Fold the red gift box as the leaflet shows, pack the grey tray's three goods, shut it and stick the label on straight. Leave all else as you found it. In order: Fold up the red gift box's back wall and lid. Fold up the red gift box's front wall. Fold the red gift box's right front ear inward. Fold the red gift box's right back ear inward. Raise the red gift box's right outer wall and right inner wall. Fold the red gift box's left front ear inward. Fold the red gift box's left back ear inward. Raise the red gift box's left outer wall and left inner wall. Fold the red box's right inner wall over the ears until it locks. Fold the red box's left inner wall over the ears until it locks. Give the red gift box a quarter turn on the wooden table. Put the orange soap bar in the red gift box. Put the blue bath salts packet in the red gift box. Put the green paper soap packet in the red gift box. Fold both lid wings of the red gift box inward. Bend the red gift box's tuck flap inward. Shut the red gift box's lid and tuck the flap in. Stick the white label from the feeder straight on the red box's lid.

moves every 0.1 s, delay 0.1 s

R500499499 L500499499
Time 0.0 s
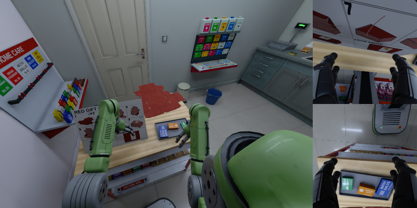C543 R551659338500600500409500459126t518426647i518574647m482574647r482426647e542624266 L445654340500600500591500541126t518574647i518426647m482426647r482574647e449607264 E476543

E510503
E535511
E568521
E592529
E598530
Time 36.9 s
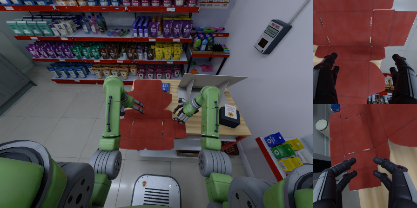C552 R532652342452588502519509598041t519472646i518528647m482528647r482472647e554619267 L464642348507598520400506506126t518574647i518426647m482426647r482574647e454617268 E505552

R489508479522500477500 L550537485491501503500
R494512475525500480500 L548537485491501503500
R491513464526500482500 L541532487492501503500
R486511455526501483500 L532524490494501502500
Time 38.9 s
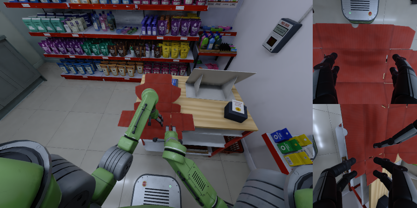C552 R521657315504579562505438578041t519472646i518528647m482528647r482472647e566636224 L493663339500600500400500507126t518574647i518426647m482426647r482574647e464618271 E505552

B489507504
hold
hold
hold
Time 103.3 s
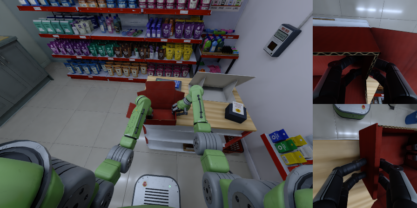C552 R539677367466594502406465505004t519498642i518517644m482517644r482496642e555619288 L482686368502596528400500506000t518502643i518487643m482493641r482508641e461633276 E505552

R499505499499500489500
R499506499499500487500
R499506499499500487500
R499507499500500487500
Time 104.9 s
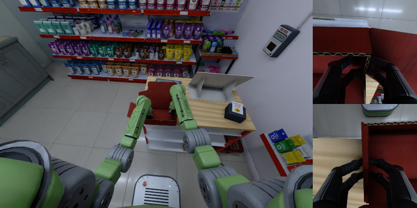C552 R539680369510600501401510505003t519495642i518514641m482514641r482495642e544618293 L482686370502596529400500506000t518502643i518487643m482493641r482508641e461634278 E504552

hold
R502521498499500499500
R501524498498500494500
R500526498498501489500
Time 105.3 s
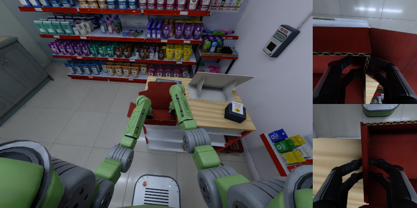C552 R539681369511599501401511505003t519495642i518514640m482514641r482495642e544618293 L482686370502596529400500506000t518502643i518487643m482493641r482508641e461634278 E505552

R501526498498501491500
hold
hold
R503525498
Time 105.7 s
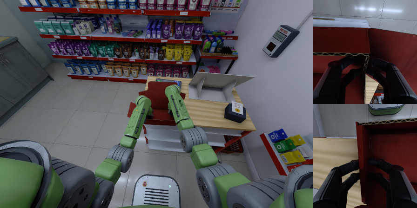C552 R539681370521598501402521505003t519494643i518513639m482512640r482493642e541618295 L482686370502596529400500505000t518502643i518487643m482493641r482508642e462634279 E505552

R503524498t499515492i500484496m500484495r500523488
R502521499497500503500t499509496i500492500m500492500r500516494
R501516500498500507500t500506498i500497502m500497502r500511496
R500510501501500510500t500503499i500501503m500501503r500507498
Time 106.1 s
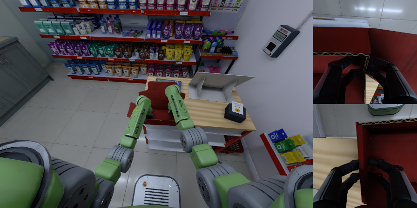C552 R539681370519598501402519505003t518493643i518513640m482512640r482493642e541618295 L482686370502596529400500505000t518502643i518487643m482493641r482508641e462634279 E505552

R498500501505499511500t500501500i500504503m500503502r500504499
R497496502510499508500t500498501i500505502m500505502r500500501
R497496502514499504500t500497501i500507502m500507502r500498501
R497496502517500501500t500500501i500504502m500504502r500501501
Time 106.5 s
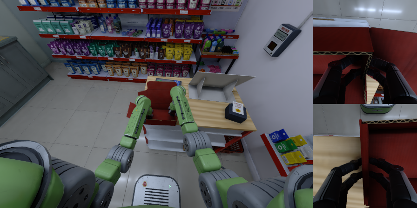C552 R538682369506600507400506505009t518492644i518517644m482517644r482492644e544621287 L482686368501596528400500506000t518502643i518487643m482493640r482508641e460633276 E504552

R498497502518500501500t500501501i500503501m500503501r500501500
R499497502518499501500i500502501m500502501r500501501
R500498502518499500500t500501501i500502501m500502501r500500501
R500498502518500500500i500503501m500503501r500499500
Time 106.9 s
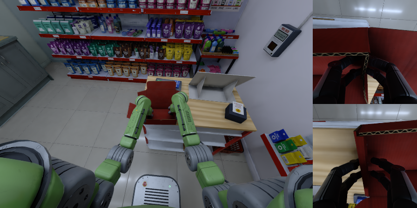C552 R537680371504595531400503505016t519490646i518522645m482521645r482491645e546629275 L482686368501596529400500506000t518502643i518487643m482493641r482508641e461633276 E505552

R500499503518500500500t500501500r500499500
R500499503518499500500t500501499i500501500m500502500
R500499503517499500500t500500499
R500499502514500501500
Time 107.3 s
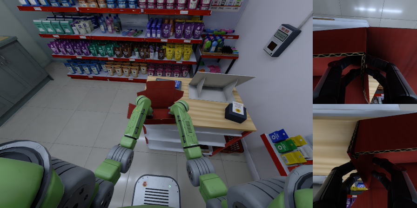C552 R537679373504584554400502505021t519489647i518526646m482524646r482490646e547635263 L482686368501596529400500506000t518502643i518487643m482493641r482508641e461633276 E505552

R500499502511500501500r500499500
R500499501507500500500
Rm500501500
Ri500499500
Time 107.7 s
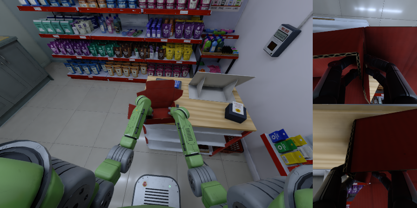C552 R537679374503575567400500505023t519487647i518526646m482525646r482489646e548638257 L482686368501596529400500506000t518502643i518487643m482493641r482508641e461633276 E505552

hold
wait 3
R501500498
hold
hold
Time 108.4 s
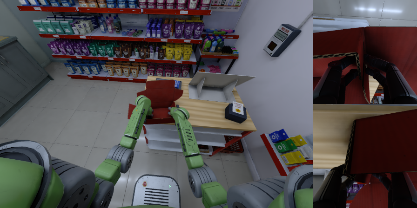C552 R537679374503574567400500505023t519487647i518527647m482526646r482489646e548638256 L482686368501596529400500505000t518502643i518487643m482493641r482508641e461633276 E505552

hold
R500500500500499500500t500505498i500494499m500495499r500504499
R500500501499499500500t500508497i500490497m500492498r500508497
R500501501499498500500m500492498
R499501501499497500500t500507498i500491498m500494499r500506498
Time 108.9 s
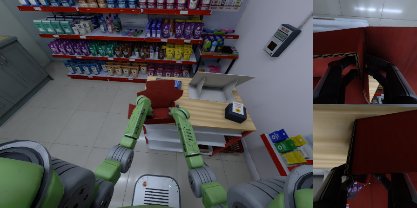C552 R538679374503575566400500504019t519489646i518524646m482522645r482491645e548638257 L482686368501596529400500505000t518502643i518487643m482493641r482508641e461633276 E505552

R499501500498497500500t500507497i500493499m500494499r500506498
R499501500498497500500t500508496i500493498m500492497r500507497
R499501501498498500500t500508496i500493498m500491497r500507497
R499501501499498500500t500508496i500493497m500490496r500508496
